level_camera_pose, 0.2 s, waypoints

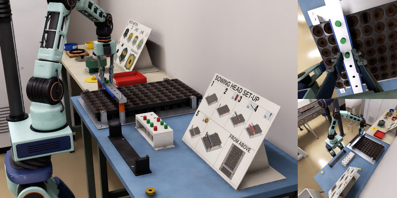R -223 629 2071, 0 100 0, 94 0 35, 27. Base. Camera 1656, -1 34 94, 100 4 0
R444657768500600500594500535027 B500500500

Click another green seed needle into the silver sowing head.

R444654768
